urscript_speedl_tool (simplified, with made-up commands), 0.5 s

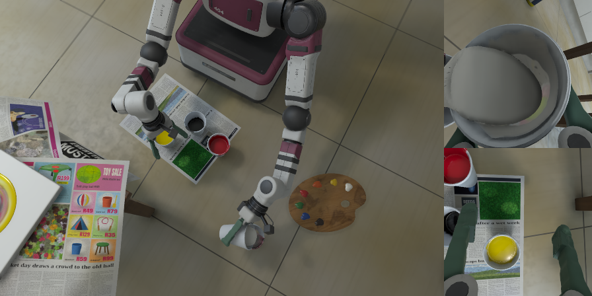R -180 1047 290, 26 91 -33, -78 0 -63, 100. L 29 1090 -13, -55 42 -72, -50 -86 -12, 71. Camera 1245, -1 97 26, 100 1 0

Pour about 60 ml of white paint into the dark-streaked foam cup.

right: speedl(in_tool([0.000, 0.000, 0.000, 0.00, 0.00, 0.00]), a=5)
right: rq_move(0)
left: speedl(in_tool([0.004, -0.001, 0.003, -0.03, 0.06, -0.10]), a=5)
left: rq_move(75)
